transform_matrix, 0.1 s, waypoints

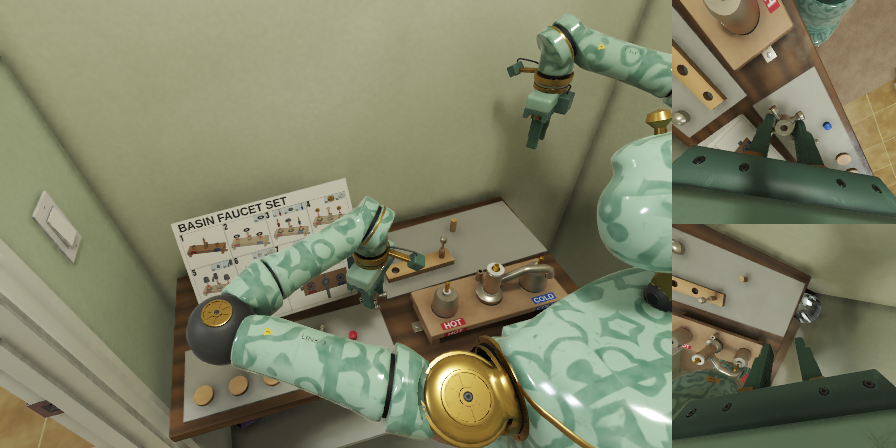R 565 -173 1140, 0 -1 -100, 59 -81 1, 32. L 381 264 982, 0 0 -100, -71 71 0, 29. Base. Camera -97 381 1675, 71 -9 -70, -23 -97 -10
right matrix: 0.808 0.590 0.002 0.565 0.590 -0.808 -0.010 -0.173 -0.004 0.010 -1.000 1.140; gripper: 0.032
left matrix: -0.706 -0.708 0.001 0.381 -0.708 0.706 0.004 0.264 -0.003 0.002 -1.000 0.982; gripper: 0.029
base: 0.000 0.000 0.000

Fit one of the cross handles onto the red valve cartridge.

right matrix: 0.804 0.595 0.000 0.565 0.595 -0.804 -0.010 -0.173 -0.006 0.008 -1.000 1.140
left matrix: -0.741 -0.672 0.002 0.373 -0.672 0.741 0.001 0.188 -0.002 -0.001 -1.000 1.011; gripper: 0.021
